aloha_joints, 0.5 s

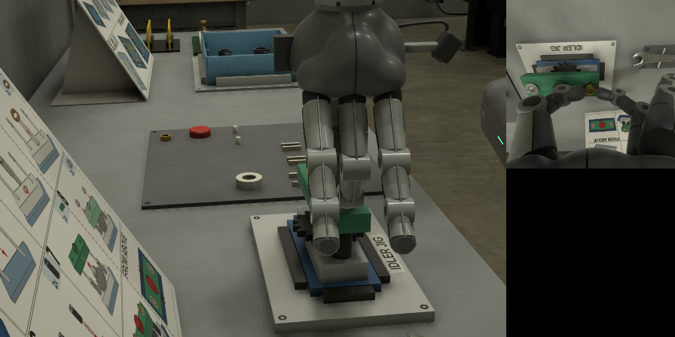R joints -24 16 30 112 -27 64 -57, 368 362 970, 0 0 -100, -14 99 0, 16, tips 0 -21 158, 30 121 160, 0 18 160, -30 124 158. Torso joints 695. Camera 372 994 1231, 12 -93 -35, -99 -12 -2
[-0.414, 0.280, 0.516, 1.952, -0.468, 1.110, -0.998, 0.10, 0.000, -0.021, 0.158, 0.030, 0.121, 0.160, 0.000, 0.018, 0.160, -0.030, 0.124, 0.158, 0.695]

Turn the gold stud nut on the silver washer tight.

[-0.269, 0.304, 0.686, 1.957, -0.534, 1.122, -1.976, 0.10, 0.000, -0.021, 0.158, 0.030, 0.126, 0.156, 0.000, 0.018, 0.160, -0.030, 0.125, 0.156, 0.695]
